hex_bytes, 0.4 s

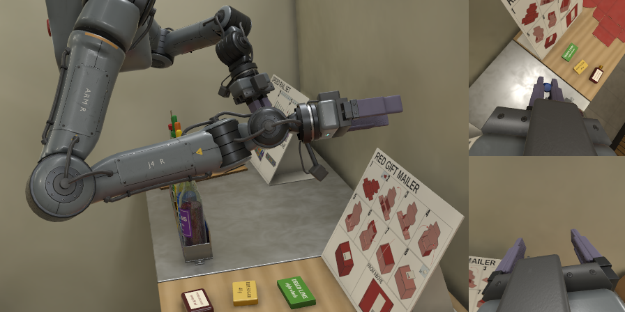R 235 324 1127, 100 -4 6, 4 -47 -88, 94. L 42 462 1587, 33 85 -41, -78 0 -63, 15. Base. Camera 788, -3 32 95, 100 9 0

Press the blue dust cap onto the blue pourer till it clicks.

8008008008008008000008028017FA800800800FFF38084DA29
